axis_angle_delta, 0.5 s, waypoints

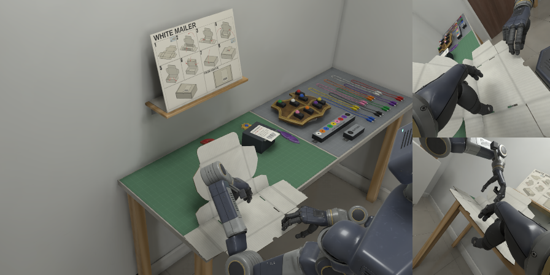R 384 8 771, 44 43 -79, 56 55 62, 52, tips 15 13 124, 23 80 126, 6 80 125, -10 40 66, -21 39 59. L 538 134 858, 0 -1 -100, -10 99 -1, 78, tips 15 0 124, 24 -93 126, 6 -93 126, -10 -40 66, -22 -39 60. Base. Camera -263 921 1952, 64 -51 -58, -62 -78 1

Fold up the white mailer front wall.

right position: 2.6 1.0 -0.6; rotation: -0.83 -0.30 -0.48 0.1; gripper: 5.2; thumb: 0.0 0.0 0.0; index: 0.0 0.0 0.0; middle: 0.0 0.0 0.0; ring: 0.0 0.0 -0.1; little: 0.0 0.0 0.0
left position: 0.0 -1.6 -7.9; rotation: -0.23 -0.11 -0.97 1.9; gripper: 7.8; thumb: 0.0 0.0 0.1; index: 0.0 0.0 0.0; middle: 0.0 0.0 0.0; little: 0.0 0.0 0.0
